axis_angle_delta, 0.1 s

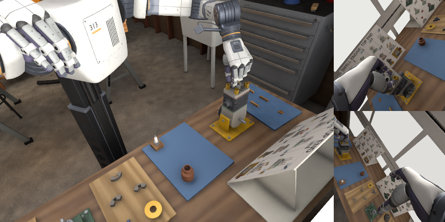R 292 -344 495, 0 0 -100, 100 0 0, 96, tips 15 -12 123, 21 106 124, 4 106 125, -13 107 122, -28 104 102. L 566 64 225, 0 1 -100, -60 80 0, 8, tips 16 -30 124, 16 -64 125, 6 -43 72, -9 -40 63, -22 -40 57. Base. Camera 659 -577 668, -37 65 -67, 91 41 -10

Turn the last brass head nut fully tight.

right position: 0.0 0.0 0.0
left position: 2.3 1.0 0.4; rotation: 0.00 0.00 1.00 8.1; gripper: 0.8; thumb: 0.0 0.0 0.0; index: 0.0 0.1 0.0; middle: 0.0 0.0 0.1; ring: 0.0 0.0 0.1; little: 0.0 0.0 0.1
base: 0.0 0.0 0.0
